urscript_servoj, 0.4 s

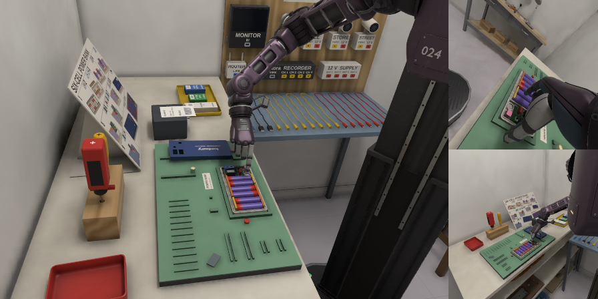R joints -40 54 9 97 101 -45 -78, 255 -348 67, 1 6 -100, 64 76 5, 53, tips 13 -6 104, 12 83 105, 6 37 62, -8 34 55, -18 33 50. Torso joints 871. Base. Camera 871 126 603, -62 -56 -55, -70 71 7
servoj([-0.6895, 0.9476, 0.1620, 1.6860, 1.7608, -0.7849, -1.3616])
rq_move(87)
set_thumb([0.013, -0.006, 0.104])
set_index([0.012, 0.083, 0.105])
set_middle([0.006, 0.037, 0.062])
set_ring([-0.008, 0.034, 0.055])
set_little([-0.018, 0.033, 0.050])
set_torso([0.871])
set_base([0.000, 0.000, 0.0000])

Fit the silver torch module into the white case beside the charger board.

servoj([-0.6673, 0.9693, 0.1675, 1.6812, 1.6706, -0.6564, -1.0935])
rq_move(191)
set_thumb([0.013, 0.018, 0.105])
set_index([0.012, 0.059, 0.105])
set_base([0.000, 0.000, -0.0002])
